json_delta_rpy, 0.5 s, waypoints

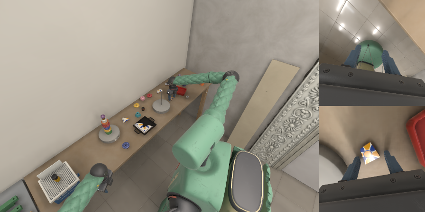R 476 -805 20, 0 0 -100, -39 -92 0, 59. L 518 172 96, 0 0 -100, 18 -98 0, 52. Base. Camera 88 359 1139, 29 -64 -71, -91 -41 -1

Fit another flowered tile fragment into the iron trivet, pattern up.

{"right": {"position": {"x": 0.1, "y": 0.5, "z": 2.9}, "grip": 0.32}, "left": {"position": {"x": 0.0, "y": 0.2, "z": 0.0}}}
